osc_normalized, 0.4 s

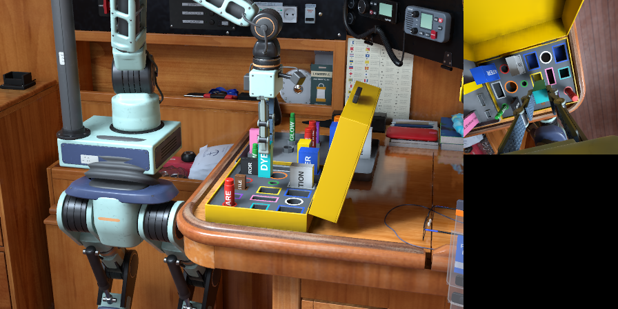R -131 -401 171, 0 0 -100, -100 0 0, 29. Base. Camera -1704 -760 720, 91 26 -34, 27 -96 -1

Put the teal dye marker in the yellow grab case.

[-0.492, -0.030, -0.011, 0.000, 0.000, 0.000, 0.66, 0.000, 0.000, 0.000]
